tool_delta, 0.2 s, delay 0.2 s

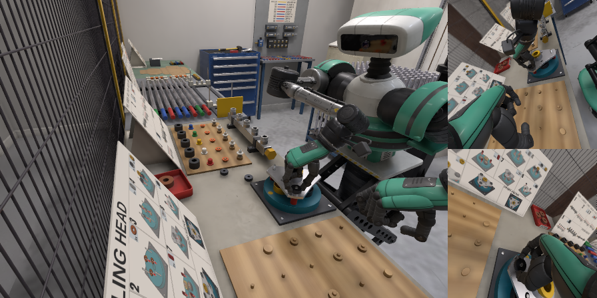R 201 398 510, 0 100 0, -100 0 3, 10, tips 9 29 123, 18 64 124, 6 45 63, -10 43 56, -22 42 51. L 305 336 316, 1 100 0, 75 -1 -66, 24, tips 17 -20 107, 17 -74 108, 7 -43 74, -10 -40 66, -21 -39 59. Base. Camera 480, 1 48 88, 100 -1 0

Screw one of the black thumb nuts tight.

R500500500500500501501t501499500i500501500m500500500r500499500l500500500 L500500500500500500499t500500500i500500500m500500500r500500499l500500500 B500500500
